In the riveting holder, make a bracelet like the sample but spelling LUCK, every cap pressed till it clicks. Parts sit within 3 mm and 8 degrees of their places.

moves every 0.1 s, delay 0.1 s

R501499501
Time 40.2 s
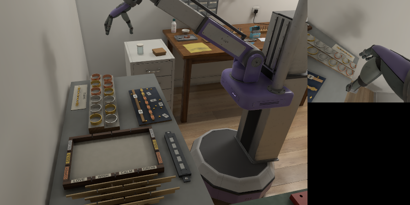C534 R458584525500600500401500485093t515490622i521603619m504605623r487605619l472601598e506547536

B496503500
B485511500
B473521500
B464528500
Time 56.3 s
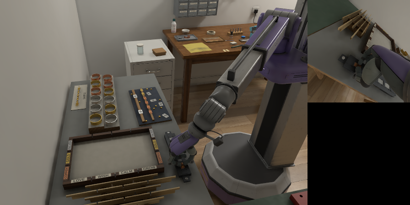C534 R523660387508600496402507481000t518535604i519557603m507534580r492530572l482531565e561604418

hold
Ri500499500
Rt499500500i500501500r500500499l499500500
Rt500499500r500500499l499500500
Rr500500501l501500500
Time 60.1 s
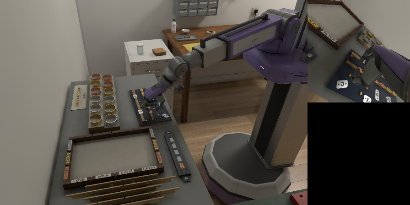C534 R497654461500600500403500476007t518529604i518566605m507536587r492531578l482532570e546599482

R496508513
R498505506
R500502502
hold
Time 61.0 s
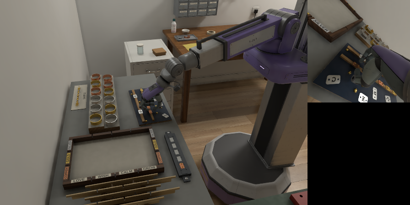C534 R495658466500600500403500475007t518529604i518566605m507536587r492531578l482532570e544602487

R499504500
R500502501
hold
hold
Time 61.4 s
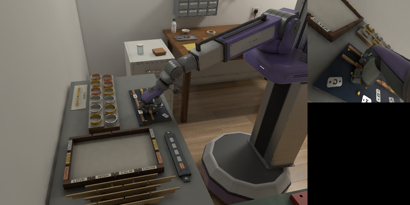C534 R495660465500600500403500476007t518529604i518566605m507536587r492531578l482532570e543604486

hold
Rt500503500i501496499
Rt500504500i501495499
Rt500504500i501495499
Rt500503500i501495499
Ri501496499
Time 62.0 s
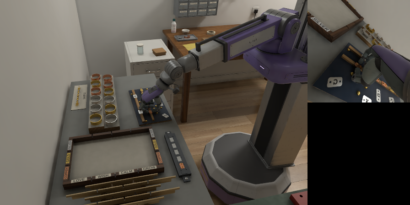C534 R495660465500600500403500476002t518532604i519562604m507536587r492531578l482532570e543604486

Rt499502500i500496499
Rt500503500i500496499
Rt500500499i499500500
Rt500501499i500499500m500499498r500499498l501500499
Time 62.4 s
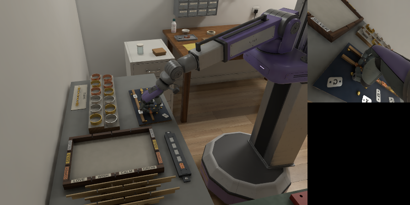C534 R495660465500600500403500476000t517535604i519557603m507536587r492531578l482532570e543604486

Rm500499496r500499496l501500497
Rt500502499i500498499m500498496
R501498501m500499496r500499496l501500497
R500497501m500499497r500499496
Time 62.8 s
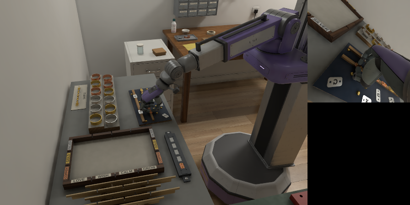C534 R495660465500600500403500476000t517535604i519557603m507535583r492531575l482532567e543604486

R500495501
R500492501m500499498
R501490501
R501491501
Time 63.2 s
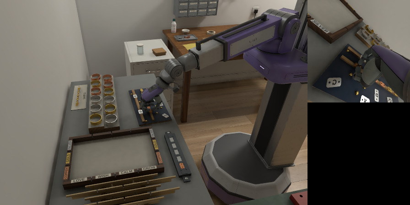C534 R495658465500600500403500476000t518535604i519557603m507534581r492530572l482532565e543603486

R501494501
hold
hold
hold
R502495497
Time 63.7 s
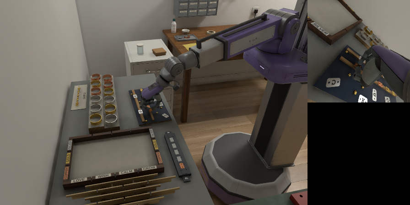C534 R495656465500600500403500476000t518535604i519557603m507534580r492530572l482532565e543601486

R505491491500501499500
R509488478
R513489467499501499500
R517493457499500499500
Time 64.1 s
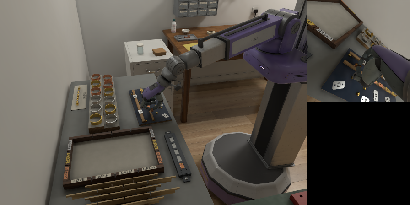C534 R497653459501600500403501477000t518535604i519557603m507534580r492530572l482532565e544599483

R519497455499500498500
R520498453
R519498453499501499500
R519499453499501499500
